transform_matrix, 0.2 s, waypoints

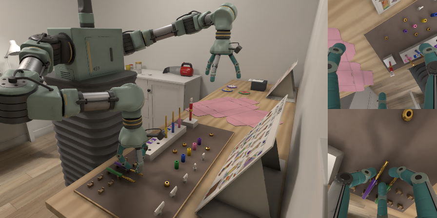R 449 -206 853, 0 0 -100, 0 -100 0, 28, tips 0 -22 147, 19 11 146, -19 11 146. L 564 234 1096, 0 0 -100, 0 -100 0, 142, tips 0 82 147, 71 -41 147, -71 -41 147. Base. Camera 846 -640 1274, -51 78 -35, 84 54 0
right matrix: 1.000 -0.001 0.004 0.449 -0.001 -1.000 0.002 -0.206 0.004 -0.002 -1.000 0.853; gripper: 0.028; thumb: 0.000 -0.022 0.147; index: 0.019 0.011 0.146; middle: -0.019 0.011 0.146
left matrix: 1.000 0.000 -0.001 0.564 0.000 -1.000 0.000 0.234 -0.001 0.000 -1.000 1.096; gripper: 0.142; thumb: 0.000 0.082 0.147; index: 0.071 -0.041 0.147; middle: -0.071 -0.041 0.147
base: 0.000 0.000 0.000

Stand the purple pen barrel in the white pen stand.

right matrix: 1.000 -0.002 0.003 0.449 -0.002 -1.000 0.002 -0.206 0.003 -0.002 -1.000 0.832; thumb: 0.000 -0.022 0.146
left matrix: 1.000 0.000 -0.002 0.564 0.000 -1.000 0.000 0.234 -0.002 0.000 -1.000 1.096
